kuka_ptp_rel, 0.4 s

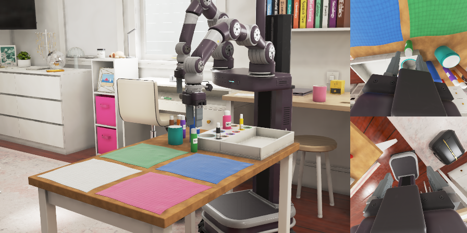R joints -16 10 28 121 0 21 16, 332 -110 160, 0 0 -100, 0 -100 0, 94. L joints 27 58 11 58 -1 53 -17, 535 436 117, 0 1 -100, 18 -98 -1, 44. Torso joints 664. Base. Camera 1255 1928 465, -39 -90 -19, -92 40 -2

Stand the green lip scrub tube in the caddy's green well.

L: PTP_REL {A1 0.11, A2 3.54, A3 0.84, A4 -1.63, A5 0.18, A6 -3.08, A7 -0.19}
